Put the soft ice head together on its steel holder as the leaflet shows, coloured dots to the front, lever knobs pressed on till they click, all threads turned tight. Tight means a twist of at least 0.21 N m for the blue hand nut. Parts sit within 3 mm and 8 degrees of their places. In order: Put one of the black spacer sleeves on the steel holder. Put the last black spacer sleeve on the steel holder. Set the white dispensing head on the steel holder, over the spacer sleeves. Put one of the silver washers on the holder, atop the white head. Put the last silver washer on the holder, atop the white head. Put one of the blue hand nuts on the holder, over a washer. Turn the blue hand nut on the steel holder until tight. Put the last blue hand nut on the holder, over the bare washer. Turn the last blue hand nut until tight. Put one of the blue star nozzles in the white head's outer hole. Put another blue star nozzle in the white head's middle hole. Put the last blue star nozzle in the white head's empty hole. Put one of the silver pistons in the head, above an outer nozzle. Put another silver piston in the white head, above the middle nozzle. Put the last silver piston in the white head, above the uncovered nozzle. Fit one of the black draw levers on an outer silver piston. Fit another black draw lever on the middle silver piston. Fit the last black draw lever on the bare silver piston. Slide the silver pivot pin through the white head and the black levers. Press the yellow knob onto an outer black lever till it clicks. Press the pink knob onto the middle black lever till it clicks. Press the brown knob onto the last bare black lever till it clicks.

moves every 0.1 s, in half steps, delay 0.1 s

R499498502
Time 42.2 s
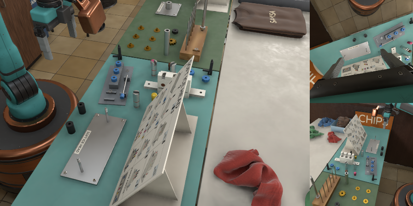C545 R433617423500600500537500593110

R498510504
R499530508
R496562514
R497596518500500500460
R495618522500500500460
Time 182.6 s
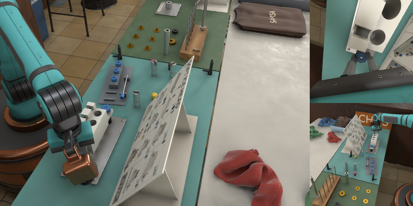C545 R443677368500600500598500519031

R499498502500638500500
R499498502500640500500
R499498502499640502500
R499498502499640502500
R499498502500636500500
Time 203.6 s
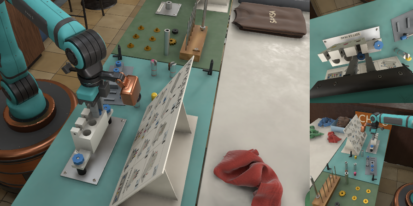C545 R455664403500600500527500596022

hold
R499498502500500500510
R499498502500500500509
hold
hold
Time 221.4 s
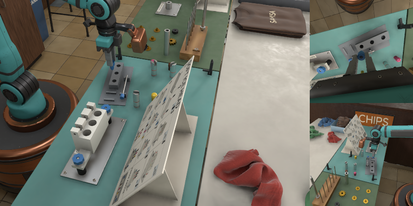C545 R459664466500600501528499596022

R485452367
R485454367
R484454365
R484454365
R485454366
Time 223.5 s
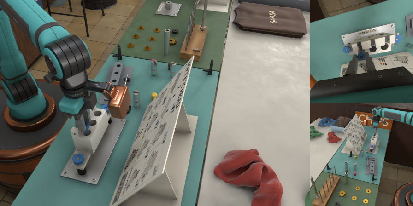C545 R449656384500600500527500596022

hold
R500496504
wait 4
R498500504
R498504504498502499500
R498508504
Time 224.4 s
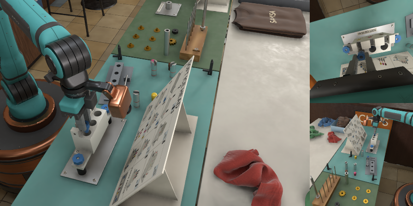C545 R449656384500600500527500596022

R499510502
R499510502
R499510502
R499510502
R499510502
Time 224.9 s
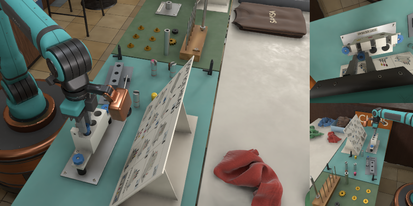C545 R449659384500600499527501596022

R499510502
R498510504
R498510504
R498508504
R499506502
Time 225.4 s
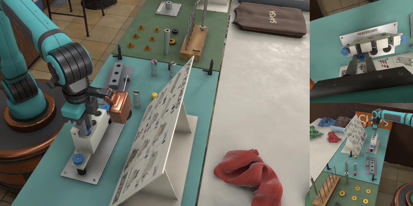C545 R449662384500600499527501596022

R499506502
R499506502
R499506502
R499504502
hold
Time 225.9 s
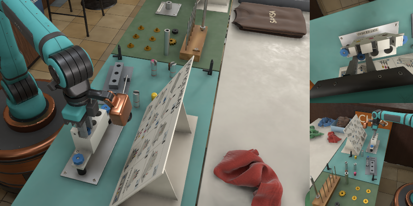C545 R449664384500600499527501596022

R498500504
hold
hold
hold
R499498502500500500510
R499498502500500500508
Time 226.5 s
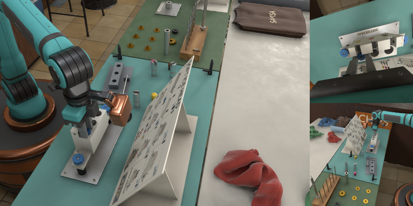C545 R449664384500600499528501596022

hold
hold
hold
hold
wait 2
R498474504
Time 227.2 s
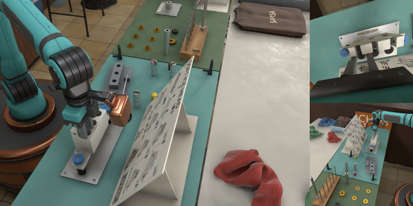C545 R449664384500600499528501596030

R501454507
R511438526500498500500
R525442548501496498510
R542466579500494496500
R556490602501492494500
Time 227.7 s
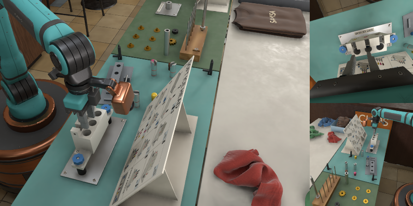C545 R452656389500600499526501596040

R566512620499492491500
R570522626498492488500
R570528626498492484500
R571534624498492480500
R572540622498492475500
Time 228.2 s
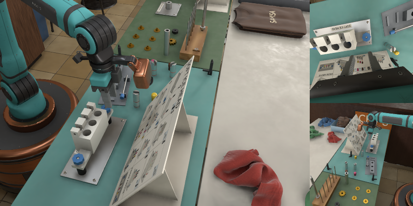C545 R466659413508600498520501598040

R571544619497492472500
R564544610497492472500
R557542596497494472500
R542534570498494480500
R528524547500496485500
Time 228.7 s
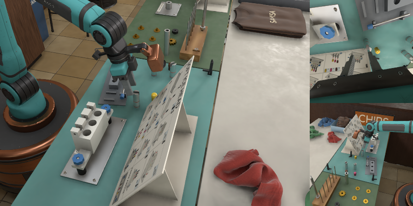C545 R481668435526596496515500599040

R513514525499498491500
hold
R500500504
hold
hold
hold
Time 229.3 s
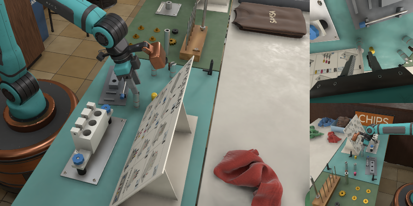C545 R484671440531595496514500599040

hold
R498498499
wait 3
R496512498
R495524496500502500500
R495536496
R494540498
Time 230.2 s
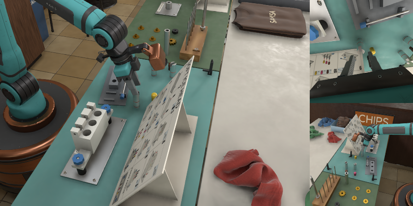C545 R483673439531595496514500599040

R496534498
R497524501
R497512501
hold
hold
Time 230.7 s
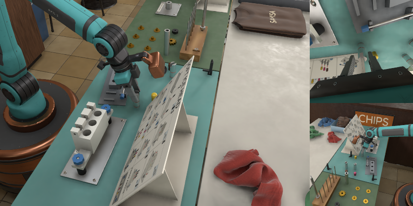C545 R483680439531595495515500599040

hold
R499476502
R499452502
R499424502
R497410501
R498420499
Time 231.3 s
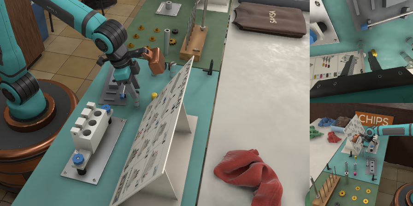C545 R483674439531595495515500599040

R498440499
R499468502
R499484502
R499494502
hold
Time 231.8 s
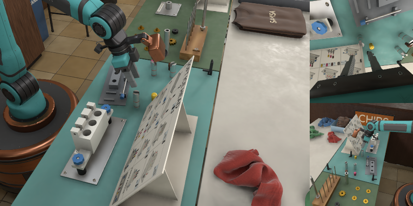C545 R483663439531595495515500599040

hold
R499512502
R498530504
R500554504
R500568504500502500500
R500568504
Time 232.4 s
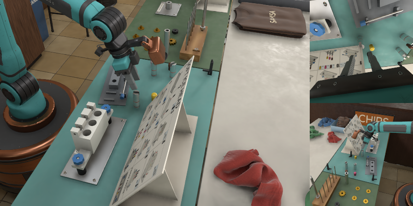C545 R483667439531595495515500599040

R498560504
R497544503
R497528501
R497514501
hold
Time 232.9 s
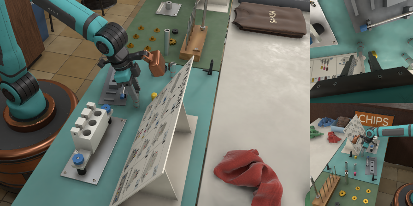C545 R483679439531595495516500599040

hold
hold
R499498502500500500460
hold
hold
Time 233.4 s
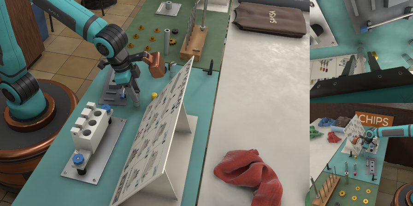C545 R483680439531595495516500599026

hold
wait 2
R497474501
R496450498
R488416488500502504500
R474398474502502512500
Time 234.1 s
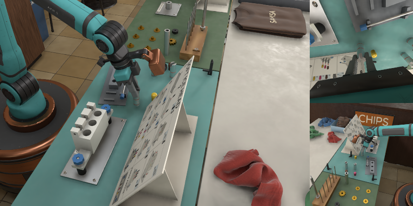C545 R483675439530595495516500599023

R457394449503504519500
R439400428504506521500
R430406414505508519500
R425410410503510514500
R426412408499510506500
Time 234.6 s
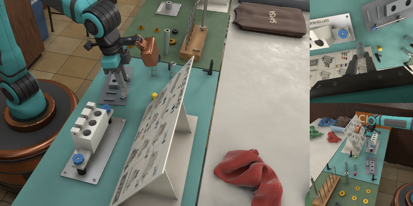C545 R473655427519598497520499598023

R429416407497510497500
R433434408495510487500
R437458412493508480500
R451500431495506481500
R466532453496504485500
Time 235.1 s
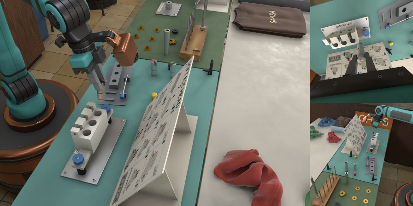C545 R458641408525597494526499597023

R482546475
R491540490498502495500
R496524498
hold
hold
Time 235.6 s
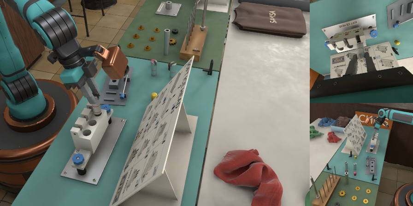C545 R455649403530595492528499596023

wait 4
R498496504
hold
hold
R498498504
R497500503
R497502503
R497504503
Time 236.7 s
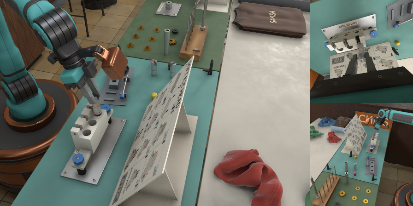C545 R455649403530595492528499596023

R498504504
R498506504
R499504502
R499506502
R499506502
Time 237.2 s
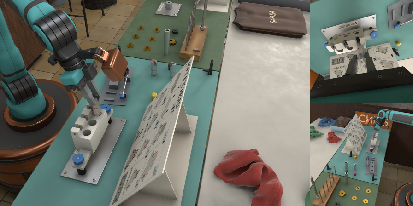C545 R455651403530595492528499596023

R498510504500498500500
R498510504
R498510504
R499510502
R499510502
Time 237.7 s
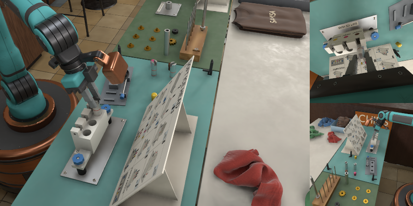C545 R455654403530595492527500596023

R499510502
R498510504
R498510504
R498510504
R498510504
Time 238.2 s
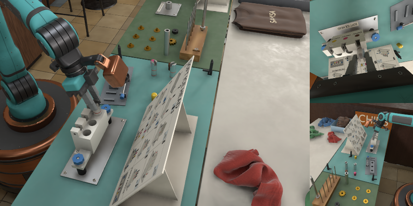C545 R455656403530595492527500596023

R498510504
R499510502
R499510502
R499510502
R498510504
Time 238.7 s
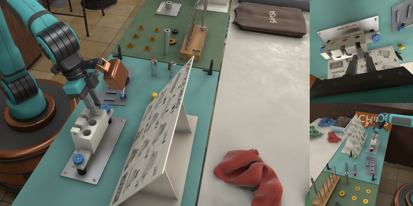C545 R455659403530595492527499596023

R498510504
R498510504
R498510504
R499508502
R499504502
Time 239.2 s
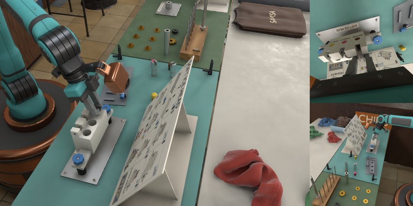C545 R455662403530595492527500596023

hold
hold
R498500504500500500510
R498500504500500500506
hold
hold
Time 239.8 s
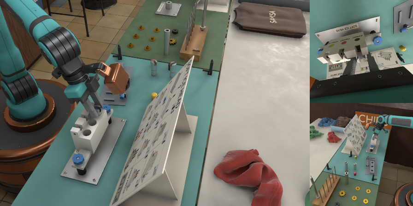C545 R455663403530595492527499596029

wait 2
R499476502
R500456504500502500500
R507440518501506503500
R517440538504510506500
R532458568508518512500
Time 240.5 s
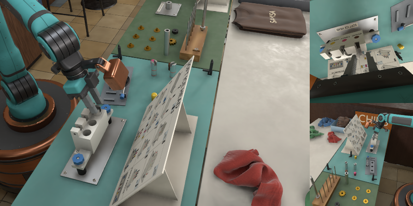C545 R455658404529595492528499596029

R544482595511524515511
R554504612512530518500
R556518618512532518500
R558524620511532515500
R558526620509532515500
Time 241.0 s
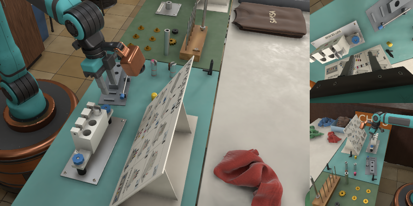C545 R465654422518598495545497589040

R558528620509532515500
R560528619508534512500
R560530619506534511500
R560528619505534509500
R560528619505532509500
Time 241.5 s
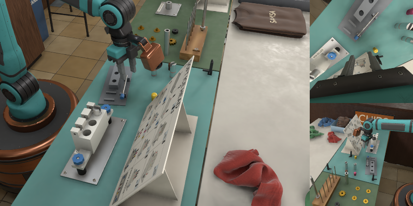C545 R478660447507600497566497575040

R560528619506532507500
R560528619504532506500
R561526617503532503500
R555526606503530503500
R549524590502526501500
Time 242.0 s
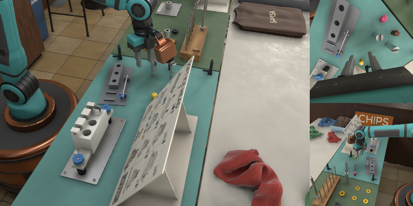C545 R491667472501600499582500557040

R535520567502520501500
R523514547503514499500
R511508524
hold
R499498502500500500500
